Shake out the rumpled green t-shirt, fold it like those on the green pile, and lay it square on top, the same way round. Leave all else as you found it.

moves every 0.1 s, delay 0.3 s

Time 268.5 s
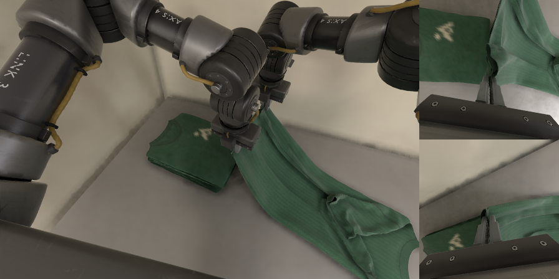C550 R542609376516596523584500445004e562527311 L512608330513597521584500446005e447518334 E512550

R465491515505497498500 L469491512503497498500
R468493513504497498500 L472493510503497498500
R475495510503498498500 L478496507502498499500
R485497506 L488498504502498500500
R495499503501499500500
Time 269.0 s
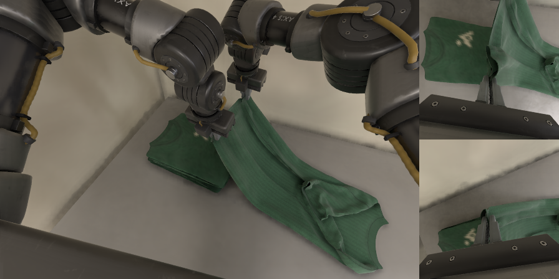C550 R525603384518594531586500449004e541530310 L497603337517595528586500449004e430516334 E512550

hold
hold
hold
hold
hold
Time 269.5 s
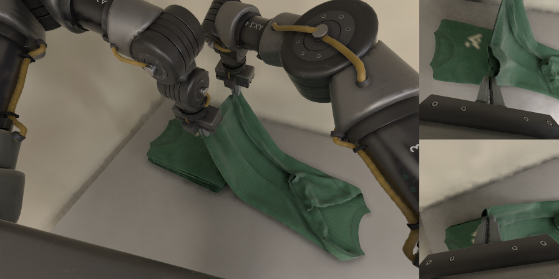C550 R520602386518593533587500451004e535532309 L493602338516594530587500451004e427516334 E512550

hold
hold
hold
hold
R500500499
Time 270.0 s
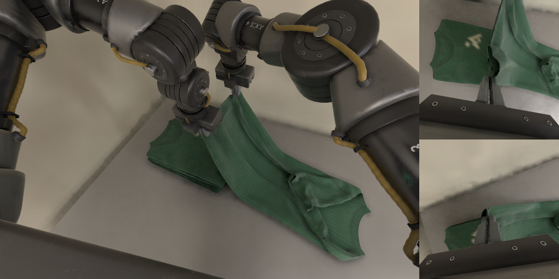C550 R520602386518593533587500451004e535532309 L493602338516594530587500451004e428516334 E512550

R501500499 L501500500 B500500501
B500500502
R503499500500501500500 L502499500500501500500 B500500504
R503499500 L502499500 B500500506
R504500499 L502500500 B500500508
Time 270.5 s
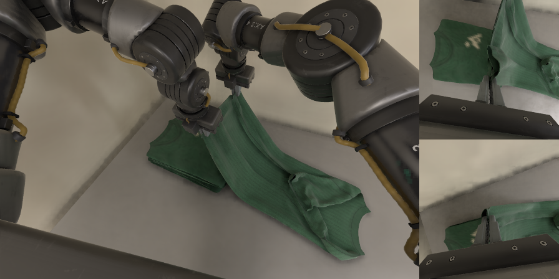C550 R520602386518593533587500451004e536532309 L493602338516594530587500451004e428516334 E512550

R505500499 L504500499500501500500 B500500509
R508500499500501500500 L506500499 B500500511
R510500498500502500500 L508499499500502500500 B500500512
R512500497500502500500 L508500500500502500500e506498499 B500500513
R513499497500502500500 L509500500500502500500 B500500514
